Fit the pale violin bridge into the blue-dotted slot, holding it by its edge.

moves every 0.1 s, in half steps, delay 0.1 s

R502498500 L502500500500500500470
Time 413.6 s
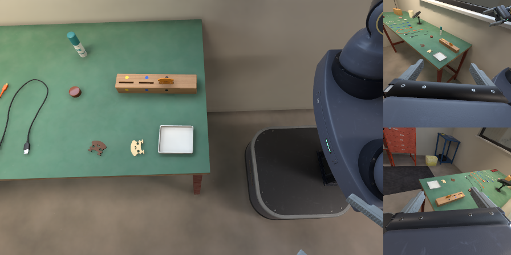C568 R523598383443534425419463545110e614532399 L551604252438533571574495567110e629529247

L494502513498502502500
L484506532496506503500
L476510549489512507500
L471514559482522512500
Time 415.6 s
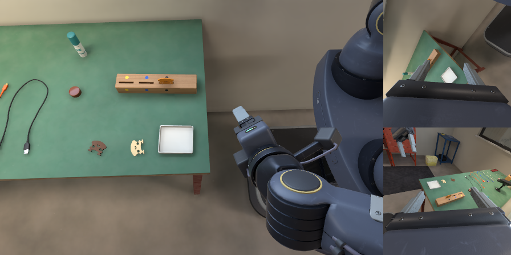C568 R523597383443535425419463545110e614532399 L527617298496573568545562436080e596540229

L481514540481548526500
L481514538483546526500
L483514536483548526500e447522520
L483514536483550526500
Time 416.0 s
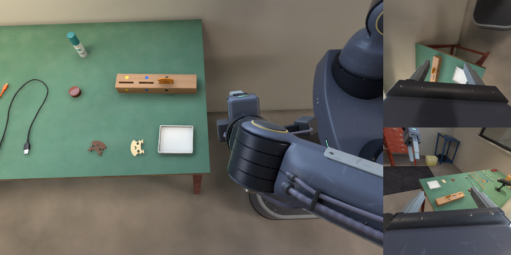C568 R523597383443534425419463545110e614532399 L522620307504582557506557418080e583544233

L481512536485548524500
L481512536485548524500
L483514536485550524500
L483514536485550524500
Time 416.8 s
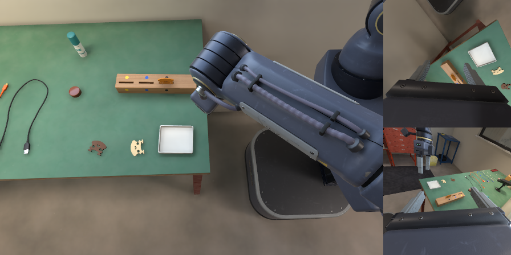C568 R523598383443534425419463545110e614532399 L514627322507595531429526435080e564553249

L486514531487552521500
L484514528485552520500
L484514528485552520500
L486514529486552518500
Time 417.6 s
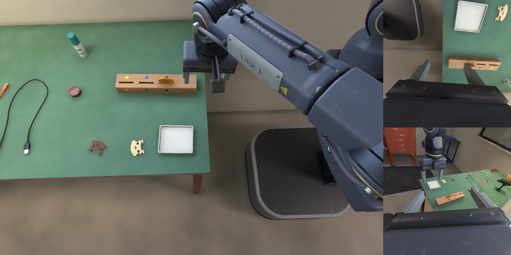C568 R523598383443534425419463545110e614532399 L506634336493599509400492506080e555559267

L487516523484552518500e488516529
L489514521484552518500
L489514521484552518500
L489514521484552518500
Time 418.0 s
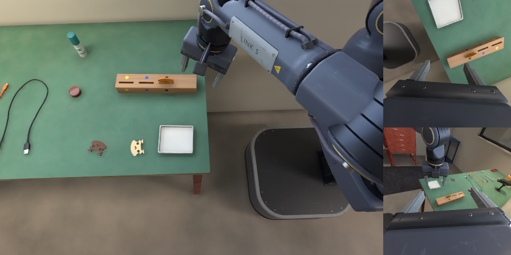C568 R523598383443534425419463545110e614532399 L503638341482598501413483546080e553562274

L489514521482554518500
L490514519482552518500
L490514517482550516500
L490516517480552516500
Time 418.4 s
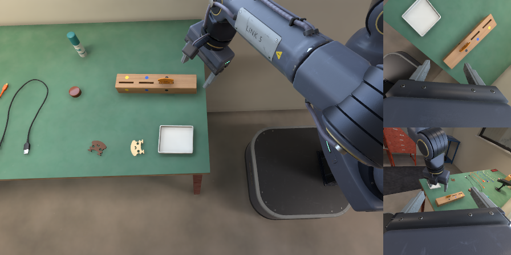C568 R523598383443534425419463545110e614532399 L501641346469595498440482578080e553564279

L490520519480552518500
L489520521480552518500
L487522521482548516500e494516515
L488526517484542514500e492518513
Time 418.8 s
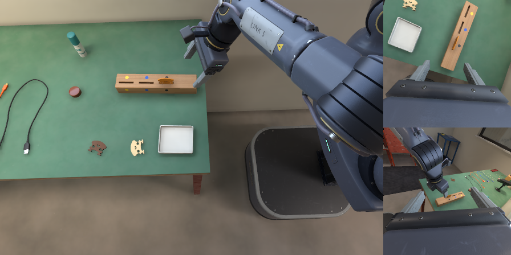C568 R523598383443534425419463545110e614532399 L498646350456590498477491597080e553565284

L488528515486534512500e492518513
L490528513491524509500e492520515
L493526509495514505500e493518511
L496522503
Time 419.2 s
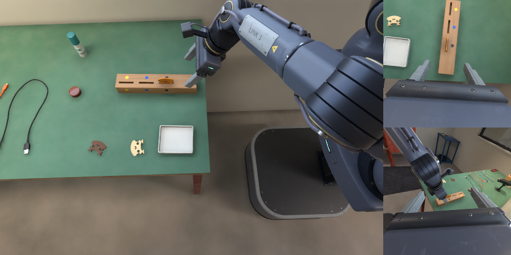C568 R523598383443534425419463545110e614532399 L495652354449586500500499600080e551569287

L498514500
hold
hold
hold
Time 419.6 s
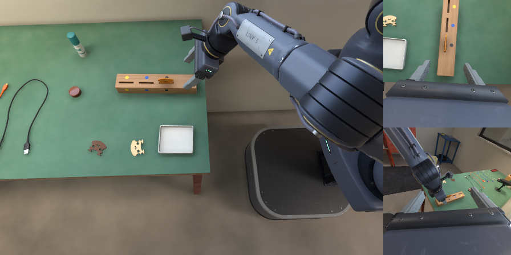C568 R523598383443534425419463545110e614532399 L494655354449586501501500600080e550571288

hold
hold
L502496498
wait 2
L502500496
L502508496
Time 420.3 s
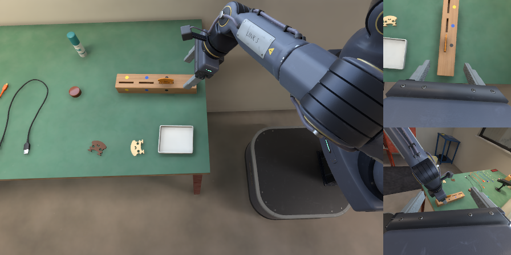C568 R523598383443534425419463545110e614532399 L494655354449586501501500600080e551571288

L502516498
L502526498
L502532498500502502500
L502536496
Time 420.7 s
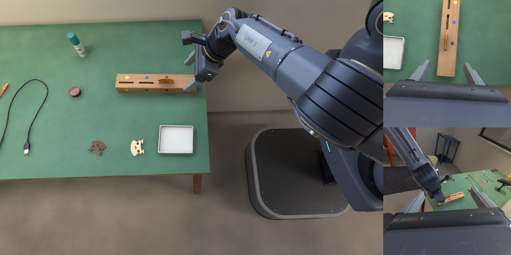C568 R523598383443534425419463545110e614532399 L494659354449586501501500600080e550573288

L502534496
L502530498
L502522498
L502514498
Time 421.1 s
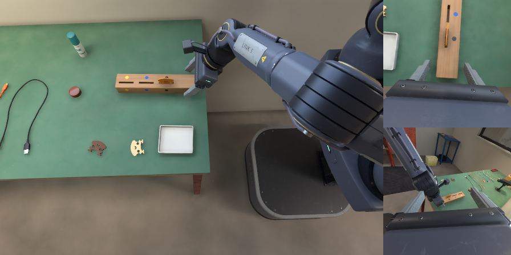C568 R523598383443534425419463545110e614532399 L494667354448586501502500600080e549576290

L502506498
L502502498
hold
hold
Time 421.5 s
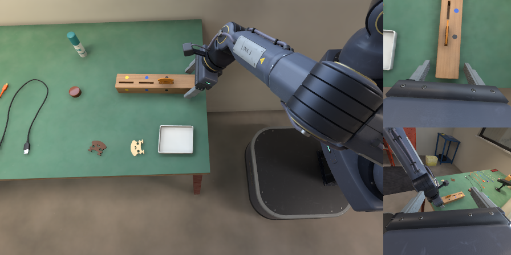C568 R523598383443534425419463545110e614532399 L494669354448585501502500600080e548577291

L502498498500500500460
L502498498500500500460
L500498498500500500460
L500498498500500500460
L502498498500500500460
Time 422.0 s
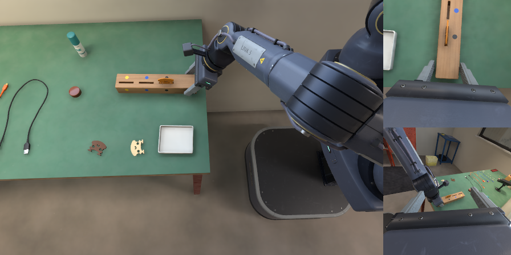C568 R523598383443534425419463545110e614532399 L494669354448586501502500600052e548577291

L502498498500500500490
L502498498500500500490
L502498498500500500490
hold
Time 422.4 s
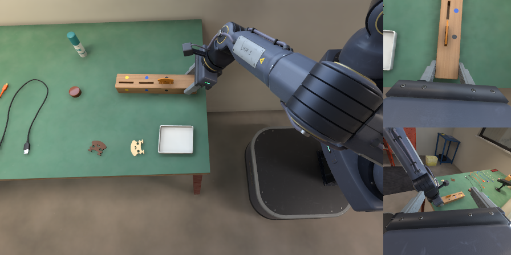C568 R523598383443534425419463545110e614532399 L494669354448586501502500600050e548577291

hold
hold
hold
L502498502500496500500
L501498506500494500500
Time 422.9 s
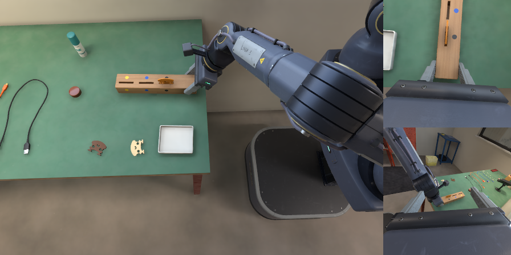C568 R523598383443534425419463545110e614532399 L494669354448586501502500600050e548577291

L501498508500488500500
L501498508500484500500
L501498506500484500500
L501498506500488500500
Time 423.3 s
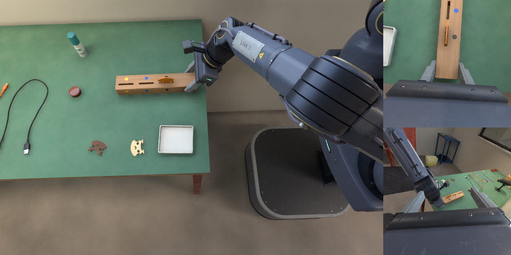C568 R523598383443534425419463545110e614532399 L494669356448586497494500600050e549579295

L501498504
L502498502500496500514
hold
hold
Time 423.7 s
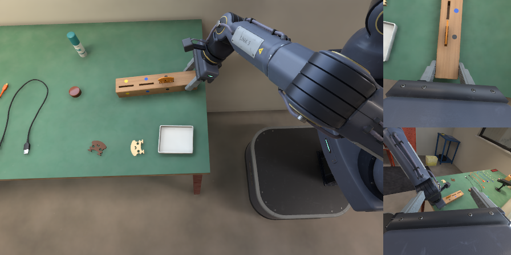C568 R523598383443534425419463545110e614532399 L494669357449586493488500599050e550580297

L502498498
hold
hold
hold
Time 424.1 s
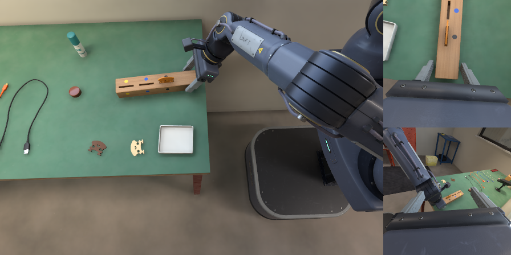C568 R523598383443534425419463545110e614532399 L494669357449586493487500599064e550580298

hold
L504486499500500500496
L506472499
L506456501e503482488
L508446499e504478484
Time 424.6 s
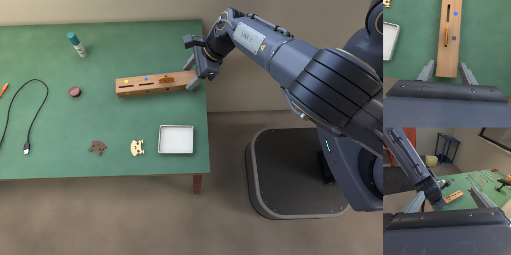C568 R523597383443534425419463545110e614532399 L495665357449586493487500599060e550578297

L506442497
L507444495
L495462479
L479482459
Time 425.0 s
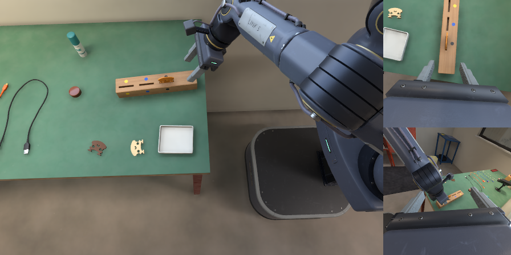C568 R523598383443534425419463545110e614532399 L496653357449586493487500599060e552572294

L463492437
L454488420
L449488409500498502500
L447490405
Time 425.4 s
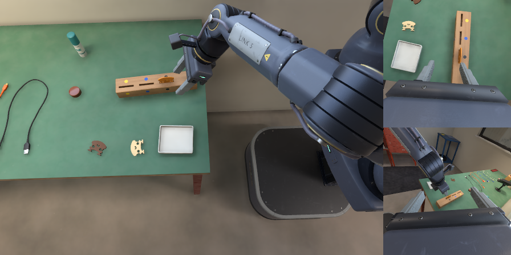C568 R522598383443534425419463545110e614532399 L487651342449586493487500599060e550569284

L446494401500498502500e491502430
L444498400
L442508402500498502500
L445518407
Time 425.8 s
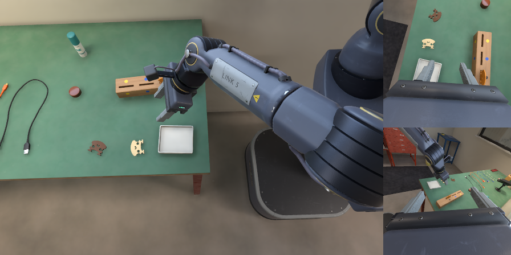C568 R523598383443534425419463545110e614532399 L474650322448585492486500599060e549569270

L452530419500498502500
L459538439501498504500
L471542458
L483540476
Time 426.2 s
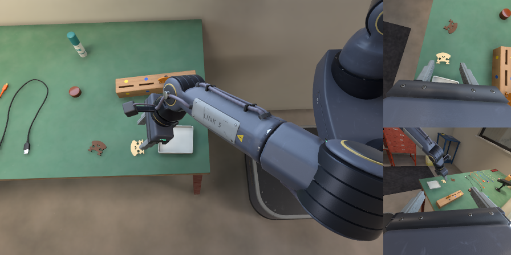C568 R523598383443534425419463545110e614532399 L464658306447584492484500599060e546574262

L491532489
L497522496
L498510498
hold
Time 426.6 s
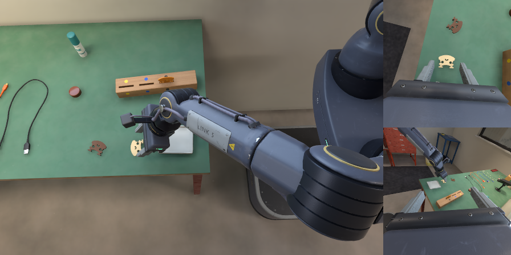C568 R523597383443534425419463545110e614532399 L462664304446584492484500599060e544578261

hold
hold
L502506498
L500514498
L499520496500498500500
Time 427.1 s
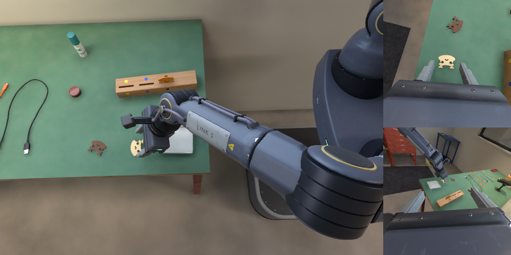C568 R523597383443534425419463545110e614532399 L462666304446584492484500599060e544579262

L499520496
L500518498e494516501
L502516498e494516499
L502510498e496510501
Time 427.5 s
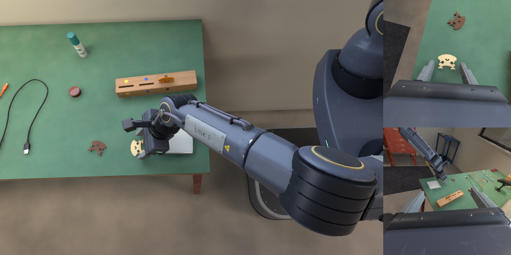C568 R523598383443534425419463545110e614532399 L461670303447584491484500599060e543582262

L502508500e498508502
Le498506502
L502502498
L502500498500500500478
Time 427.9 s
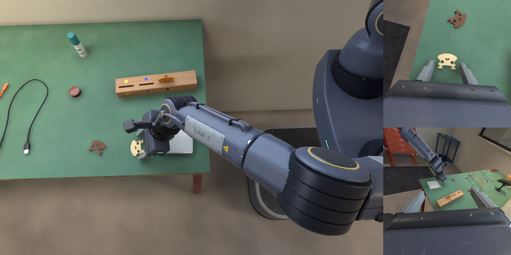C568 R523597383443534425419463545110e614532399 L461672304446584491483500599060e542583262

hold
hold
hold
hold
hold
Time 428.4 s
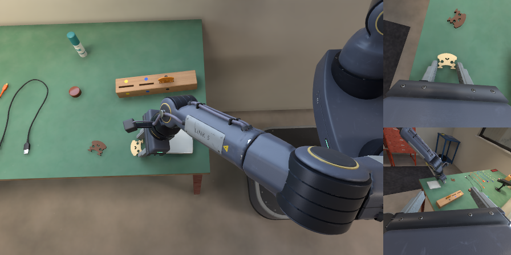C568 R523598383443534425419463545110e614532399 L461672304447584491483500599042e542583263

hold
L500500496500500500495
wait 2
L502500498
hold
L506494497500494500500
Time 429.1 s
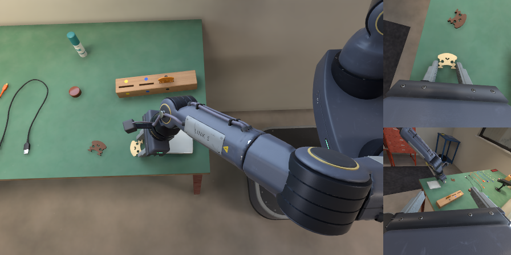C568 R523598383443534425419463545110e614532399 L461672303446584491483500599042e542583262

L511490493500486500500
L511488491500474500500
L515490490500464500500
L519492490500454500500
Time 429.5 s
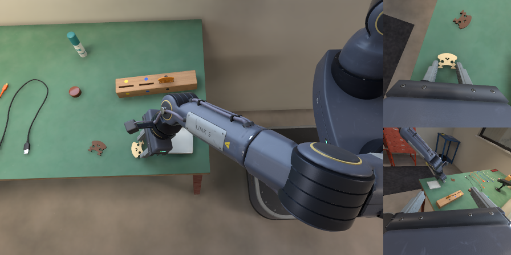C568 R523597383443534425419463545110e614532399 L462670302448584485473500596042e543582264

L522494487500446500500
L524496483500442500500
L524498483498442500500e496522536
L524500483498442500500e494530532
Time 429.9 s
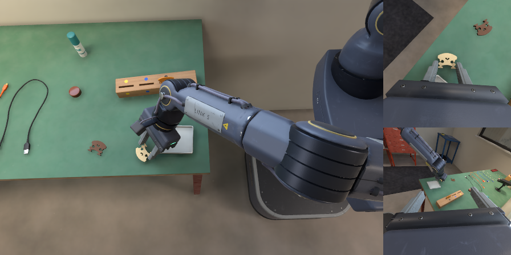C568 R523598383443534425419463545110e614532399 L467669300457584467438500579042e543582273

L524502483500444502500
L522502487500450500500
L518502488500458500500
L513504490500468500500
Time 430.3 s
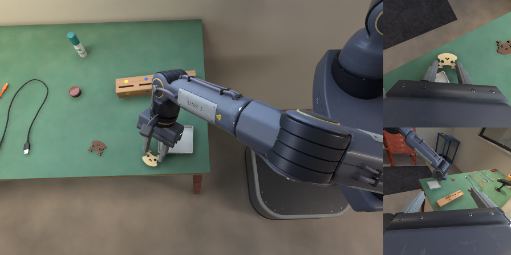C568 R523598383443534425419463545110e614532399 L471670296474584452412500547042e542588279

L509504493500478500500
L509506495500486500500
L507504495500494500518
L504504497
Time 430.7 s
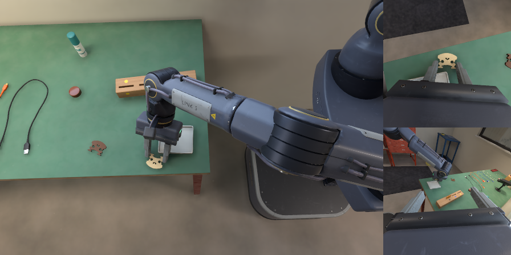C568 R523598383443534425419463545110e614532399 L473671295484584448404500530042e541592282

hold
hold
hold
hold
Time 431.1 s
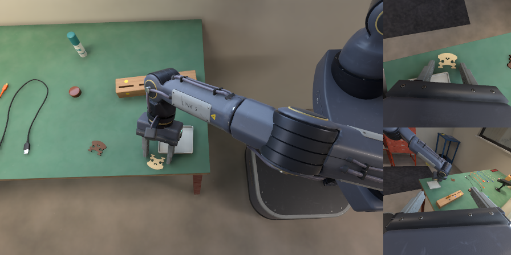C568 R523597383443534425419463545110e614532399 L474672295485584448404500529060e541592282

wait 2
L500494498510500497500
L500490496521500495500
L501488494531500492500
L501490494540500489500
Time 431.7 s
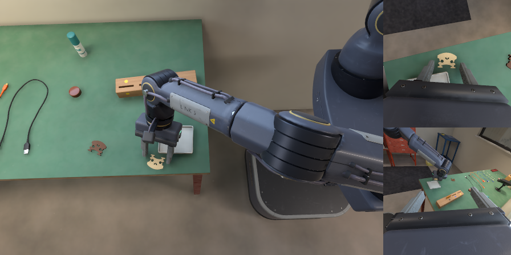C568 R522598383443534425419463545110e614532399 L474671295486588454404500529060e541591278

L501492494544500487500
L501492494548500486500
L501490494550500486500
L499490492550498486500
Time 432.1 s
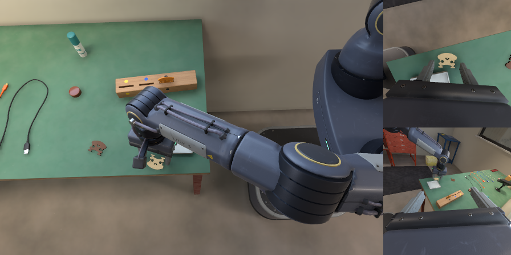C568 R523597383443534425419463545110e614532399 L473669294495599485404500529060e541589264

L501490492550498486500
L501492492548500486500
L501492492542500487500
L501494494535500490500
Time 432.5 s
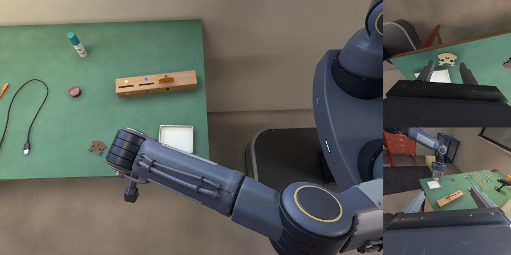C568 R523597383443534425419463545110e614532399 L473667293506598521404500528060e541595251

L500494496527500493500
L500494496519500494500
L502496496
hold
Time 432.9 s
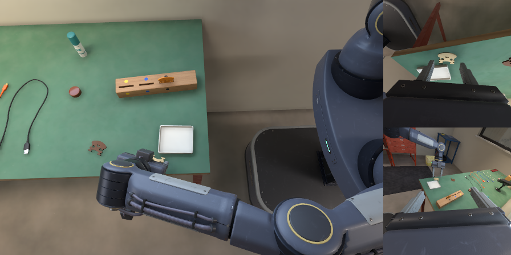C568 R523597383443534425419463545110e614532399 L473666292512590541404500528060e541601247

hold
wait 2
L502498500
L504498502
hold
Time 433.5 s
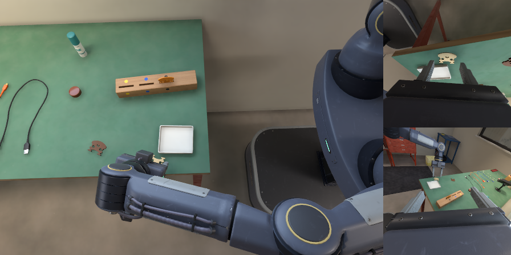C568 R523597383443534425419463545110e614532399 L473666291512590542404500528060e541602247

hold
hold
L502508498
L502518498502498500500
L504522499
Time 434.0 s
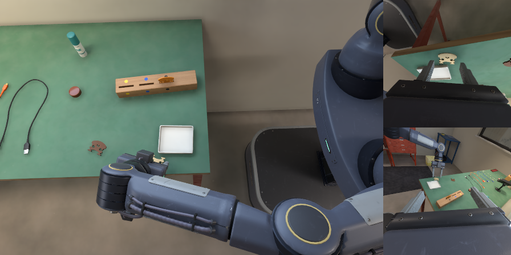C568 R523597383443534425419463545110e614532399 L473668292512590542404500528060e541602247

L504520499
L502514498
L502510498
L502506500
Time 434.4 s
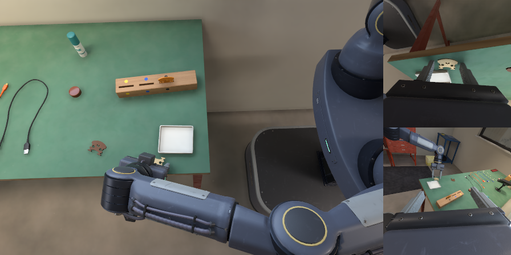C568 R523597383443534425419463545110e614532399 L473672291512590543404500527060e541604246

hold
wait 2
L502502498500500500460
L502502498500500500460
L502502500500500500460
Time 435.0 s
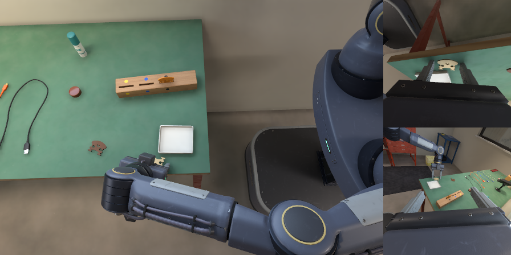C568 R523597383443534425419463545110e614532399 L473672292512590543404500527060e540605246

hold
L502502500500500500460
L504502499500500500490
L504502499500500500490
L502502498500500500490
hold
